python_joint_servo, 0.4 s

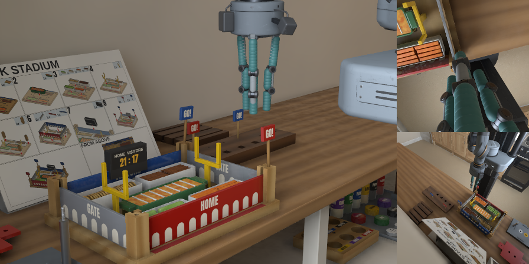R joints 40 -83 21 131 -9 34 4, 383 83 202, 0 -1 -100, 50 -87 0, 30. Torso joints 910. Base. Camera -331 953 456, 68 -68 -27, -71 -71 0
arm.servo_j([0.704, -1.442, 0.358, 2.280, -0.155, 0.592, 0.066])
arm.gripper.move(0.030)
torso.move(0.910)
base.move(0.000, 0.000, 0.000)

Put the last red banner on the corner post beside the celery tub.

arm.servo_j([0.688, -1.165, 0.536, 2.021, -0.192, 0.685, -0.221])
